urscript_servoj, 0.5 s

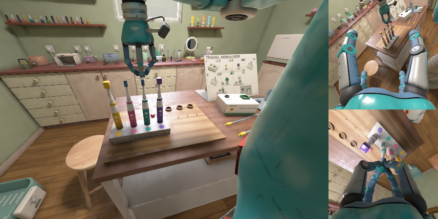R joints 63 66 -53 114 86 -96 7, 423 -289 260, 2 -2 -100, 62 78 0, 11, tips 0 -13 122, 12 0 123, 0 11 123, -13 0 123. L joints 33 50 -1 121 -73 75 -89, 398 173 420, 14 -91 -40, -86 -31 40, 126, tips 0 73 123, 73 0 123, 0 -73 123, -73 0 123. Torso joints 535. Base. Head -49 33. Camera 135 -67 349, 55 -63 -55, -75 -66 0
servoj([1.0923, 1.1524, -0.9253, 1.9833, 1.5075, -1.6838, 0.1289]) # right
rq_move(233) # right
set_thumb([0.000, -0.013, 0.122]) # right
set_index([0.012, 0.000, 0.123]) # right
set_middle([0.000, 0.011, 0.123]) # right
set_ring([-0.013, 0.000, 0.123]) # right
servoj([0.5840, 0.8668, -0.0249, 2.1059, -1.2697, 1.3018, -1.5573]) # left
rq_move(0) # left
set_thumb([0.000, 0.073, 0.123]) # left
set_index([0.073, 0.000, 0.123]) # left
set_middle([0.000, -0.073, 0.123]) # left
set_ring([-0.073, 0.000, 0.123]) # left
set_torso([0.535])
set_base([0.000, 0.000, 0.0000])
set_head([-0.8538, 0.5770])

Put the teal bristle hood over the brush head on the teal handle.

servoj([1.0610, 1.1783, -0.9271, 2.0690, 1.4152, -1.6321, 0.1542]) # right
rq_move(255) # right
set_thumb([0.000, 0.006, 0.111]) # right
set_index([-0.016, -0.002, 0.103]) # right
set_middle([0.000, -0.015, 0.103]) # right
set_ring([0.013, -0.002, 0.105]) # right
set_base([0.000, 0.000, -0.0004])
set_head([-0.8510, 0.5759])
